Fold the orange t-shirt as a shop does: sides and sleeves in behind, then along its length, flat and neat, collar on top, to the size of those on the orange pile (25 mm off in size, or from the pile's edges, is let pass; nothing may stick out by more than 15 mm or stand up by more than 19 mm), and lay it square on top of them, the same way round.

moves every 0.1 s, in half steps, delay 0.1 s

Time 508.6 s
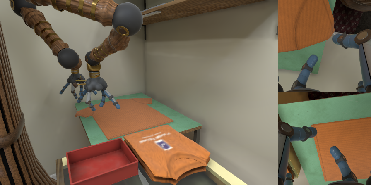C516 R436590495500600500537500593051t500463679i646500658m500533677r354500658e489478416 L375598588500600500492500400054t500537679i646500658m500463679r354500657e404517489

R511510501500466500500 L497500500500480500500
R511510501500468500500 L498500501500480500500
R511510501500468500500i503500497r497500497 L498500501500482500500
R511508501500470500500i503500497r497500497e507476518 L498500501500482500500
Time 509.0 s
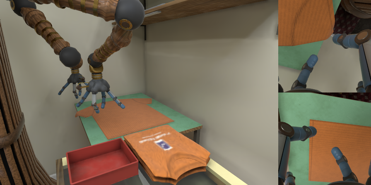C516 R439593495500600500512500599054t500463679i640500662m500537679r358500661e491473419 L375598588500600500508500400054t500537679i646500658m500463679r354500657e407515490

R511508501500470500500i503500497r497500497e508472519 L498500501500482500500
R511508501500470500500i503500498r497500497e507476518 L498500501500482500500
R510508502500472500500r497500497e506480516 L497498500500482500500
R508506501500474500500i505500496r494500495e506478513 L497498500500484500500
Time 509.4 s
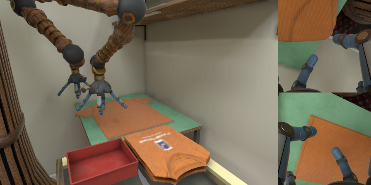C516 R443595495500600500489500599055t500463679i640500663m500537679r360500663e492468423 L375598588500600500521500402054t500537679i646500658m500463679r354500657e411512492

R509508498500474500500i505500495 L497500500500484500500
R508508501500476500500r493500493 L500500500500484500500
R508506501500478500500i503500497r497500497 L498500501500486500500
R506504501500478500500i503500497r498500498 L498500501500488500500
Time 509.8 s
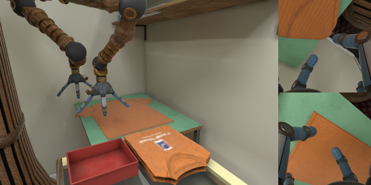C516 R445597495500600500470500595055t500463679i642500661m500537679r356500659e493465426 L375598588500600500533500406054t500537679i646500658m500463679r354500657e414509494

R506506501500480500500i503500497e498504501 L497500500500488500500
R506506501500482500500i503500497r496500496e498512488 L497498500500488500500
R504504499502486499500i503500497e497514487 L497498500500490500500
R502500499502492499500i503500497
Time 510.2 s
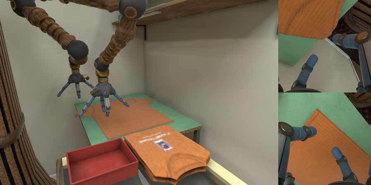C516 R447598495500600500456500590055t500463679i640500663m500537679r357500660e492466425 L375598588500600500542500409054t500537679i646500658m500463679r354500657e416507495

Ri503500497r497500497
Ri503500497r497500497
Ri503500497
R497500503i504500496 L497502500
R498508501r497500497e500512503 L497508500e496512498
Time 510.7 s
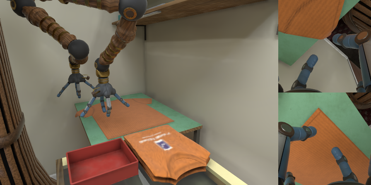C516 R447598495500600501454499589055t500463679i637500665m500537679r358500661e492466425 L375598588500600500543500410054t500537679i646500658m500463679r354500657e416507495

R497522500i506500495e498526501 L497522500e497526500
R497536500e498538501 L497538500e500538500
R497548500r497500497e500548503 L498548501e500544503
R497554500i505500496e498552504 L498554501e500546503
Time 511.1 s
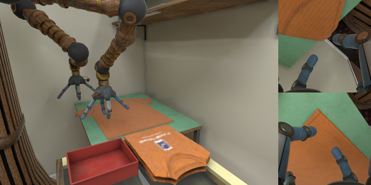C516 R447606495500600500454500589055t500463679i639500664m500537679r359500662e492474425 L375606588500600500543500410054t500537679i646500658m500463679r354500657e415514495

R497548500i505500496r497500497e498548501 L497550500e500544503
R498538501i505500496r494500495e500542500 L497540500e500540500
R498536501i504500496e501540502 L497536500e500538500
R497536500i503500497r495500496e500538503 L497538500e501538502
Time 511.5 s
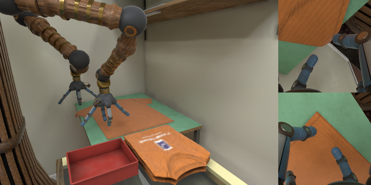C516 R447615495500600501454499589055t500463679i643500660m500537679r359500662e492483425 L375615588500600500543500410054t500537679i646500658m500463679r354500657e415524495

R497538500r497500497e500540503 L498538501e501538502
R498534501e501536502 L498534501e503538500
R497522500e503528500 L497524500e504532499
Re501512502 Le503516500
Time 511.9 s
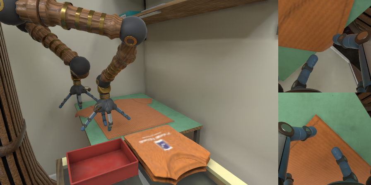C516 R447623495500600501454499589055t500463679i646500658m500537679r355500658e492491424 L375623588500600500543500410054t500537679i646500658m500463679r354500657e416532495

hold
hold
hold
R498500501
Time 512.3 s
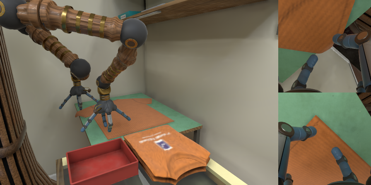C516 R447623495500600501454500589055t500463679i646500658m500537679r354500657e492491424 L375623588500600500543500410054t500537679i646500658m500463679r354500657e416532495

R498504501 L498502501
R498510501 L498510501
R496518501 L497520500
R495524504499498498500 L497526500
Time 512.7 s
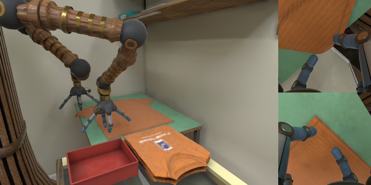C516 R447625495500600500454499589055t500463679i646500658m500537679r354500657e492493425 L375625588500600500543500410054t500537679i646500658m500463679r354500657e415533495

R495526504 L497528500
R495524504 L498524501
R497520503 L498518501
L497510500
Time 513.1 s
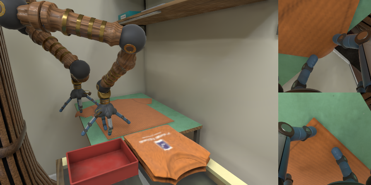C516 R447630496500600500454500589055t500463679i646500658m500537679r354500657e491497427 L375630588500600500543500410054t500537679i646500658m500463679r354500657e414534496

hold
R496498501
hold
hold
R497506500e497510497 L498506501
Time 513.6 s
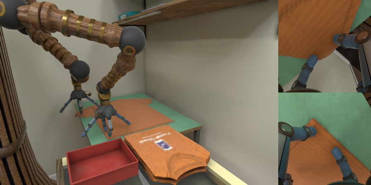C516 R447631496500600500454500589055t500463679i646500658m500537679r354500657e491497427 L375631588500600500543500410054t500537679i646500658m500463679r354500657e414534496

R497512500e494522489 L498512501
Re495518491 L497510500
R500502500
hold
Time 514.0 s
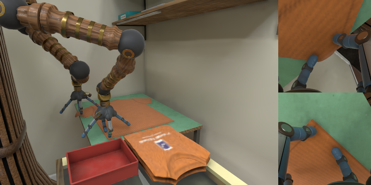C516 R446633496500600500454500589055t500463679i646500658m500537679r354500657e490500425 L375633588500600500543500410054t500537679i646500658m500463679r354500657e414535496

hold
hold
R498502501 L498502501
R498504501 L498506501
hold
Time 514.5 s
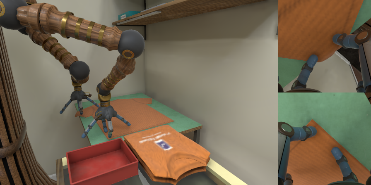C516 R447633496500600500453500589054t500463679i646500658m500537679r354500657e490501425 L375633588500600500543500410054t500537679i646500658m500463679r354500657e414535496

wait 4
Lm500499501
Lt500501500
hold
Rt500499500m500501500
hold
Lm500498501
Rm500502501
hold
Rt500503501m500498501 Lt500497500m500503500
R497500503t500504500m500496500 Lt500496500m500505500
R495500504t500505500m500495500 Lt500496500
